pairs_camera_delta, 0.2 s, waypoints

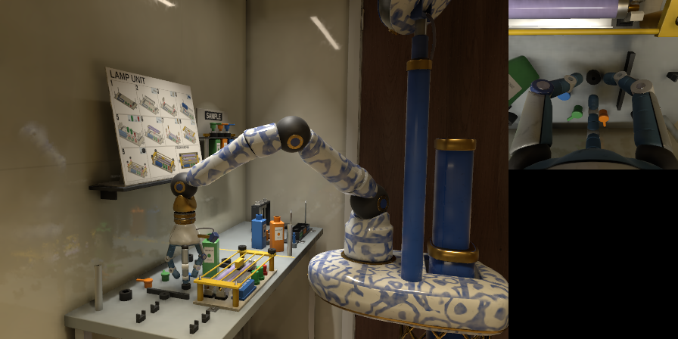R -192 295 1121, 0 100 8, -78 5 -63, 37, tips 0 -26 147, 23 13 147, -23 13 146. Base. Camera 430, 0 -100 -8

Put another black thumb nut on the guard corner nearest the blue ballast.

position x=+1 y=+12 z=+0 rotation rx=+0.2 ry=-0.2 rz=+0.2 grip=+1 thumb thumb_x=+0 thumb_y=+0 thumb_z=+0 index index_x=+0 index_y=+0 index_z=+0 middle middle_x=-1 middle_y=+0 middle_z=+0 | base forward=+0 left=+0 turn_left=+0.0
